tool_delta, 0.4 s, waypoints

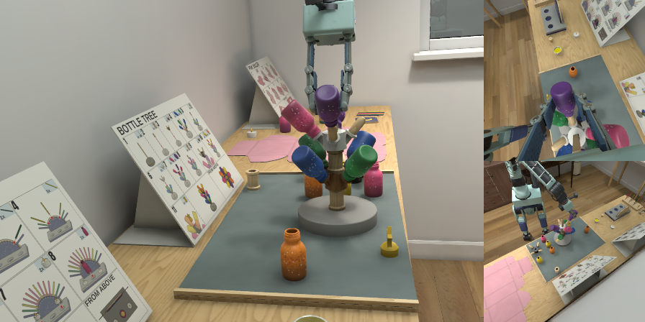R 148 162 918, -12 89 -44, -97 0 26, 43. Base. Camera 458, -2 28 96, 100 8 0

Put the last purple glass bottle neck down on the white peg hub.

R496499502500500500490
